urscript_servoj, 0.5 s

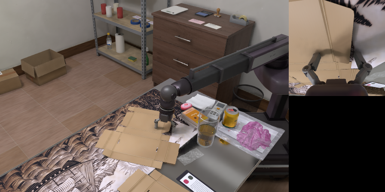R joints -35 186 166 4 -83 -37, 743 500 4, 6 12 -99, -95 32 -2, 70. Torso joints 448. Camera 838 1414 844, 0 -82 -58, -100 0 0
servoj([-0.6103, 0.186, 0.166, 0.0660, -1.4518, -0.6421])
rq_move(0)
set_torso([0.448])

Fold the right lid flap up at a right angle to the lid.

servoj([-0.6000, 0.183, 0.164, 0.0934, -1.4239, -0.6531])
rq_move(58)
